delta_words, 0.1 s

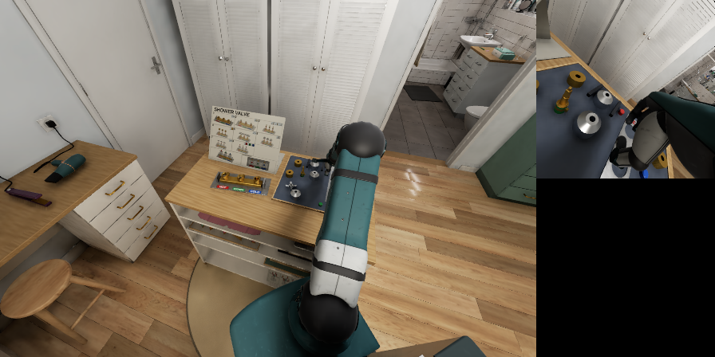R 290 694 741, 0 100 6, 31 -6 95, 16, tips 17 25 106, 17 68 108, 6 44 74. Base. Head -21 46. Camera 774, 0 71 70, 100 1 0

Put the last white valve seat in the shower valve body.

R right 68 down 2 away 15 cw 4 tipright 1 open 1t500500500i500500500m500500500 B500500500
